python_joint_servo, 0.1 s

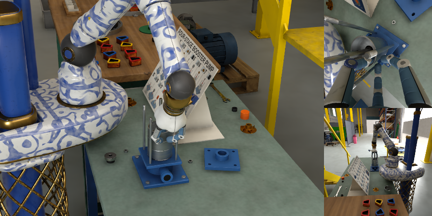R joints 58 36 -25 105 25 72 7, 183 -330 150, 10 46 -88, -22 -85 -47, 15, tips 0 -16 147, 13 8 147, -13 7 146. Torso joints 570. Base. Camera -505 -1480 958, 45 76 -47, 87 -50 2
arm.servo_j([1.017, 0.630, -0.438, 1.835, 0.435, 1.250, 0.128])
arm.gripper.move(0.015)
arm.move_thumb(0.000, -0.016, 0.147)
arm.move_index(0.013, 0.008, 0.147)
arm.move_middle(-0.013, 0.007, 0.146)
torso.move(0.570)
base.move(0.000, 0.000, 0.000)

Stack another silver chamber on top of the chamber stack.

arm.servo_j([1.013, 0.614, -0.443, 1.834, 0.428, 1.265, 0.134])
arm.gripper.move(0.014)
arm.move_thumb(0.000, -0.015, 0.146)
arm.move_index(0.013, 0.007, 0.147)
